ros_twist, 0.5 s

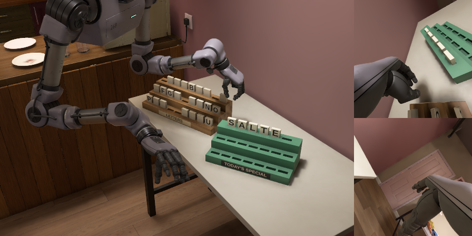R 422 -327 213, 38 -48 -79, 86 -13 49, 96, tips 15 -12 123, 26 105 124, 5 106 125, -16 106 122, -40 102 103. L 379 303 175, -14 11 -98, -98 -18 12, 17, tips 15 -31 125, 22 -63 126, 5 -62 125, -11 -40 66, -27 -38 59. Base. Camera 876 -1097 965, -41 75 -52, 89 46 -4

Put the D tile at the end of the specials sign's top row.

right_twist: {linear: {x: 0.000, y: 0.000, z: 0.000}, angular: {x: 0.00, y: 0.00, z: 0.00}}
right_gripper: {position: 0.096}
right_thumb: {thumb_x: 0.000, thumb_y: 0.000, thumb_z: 0.000}
right_index: {index_x: 0.000, index_y: 0.000, index_z: 0.000}
right_middle: {middle_x: 0.000, middle_y: 0.000, middle_z: 0.000}
right_ring: {ring_x: 0.000, ring_y: 0.000, ring_z: 0.000}
right_little: {little_x: 0.000, little_y: 0.000, little_z: 0.000}
left_twist: {linear: {x: -0.199, y: 0.113, z: -0.002}, angular: {x: 0.37, y: 0.04, z: 1.56}}
left_gripper: {position: 0.017}
left_thumb: {thumb_x: 0.000, thumb_y: 0.000, thumb_z: 0.000}
left_index: {index_x: 0.000, index_y: 0.000, index_z: 0.000}
left_middle: {middle_x: 0.000, middle_y: 0.000, middle_z: 0.000}
left_ring: {ring_x: 0.000, ring_y: 0.000, ring_z: 0.000}
left_little: {little_x: 0.000, little_y: 0.000, little_z: 0.000}
cmd_vel: {linear: {x: 0.000, y: 0.000}, angular: {z: 0.000}}
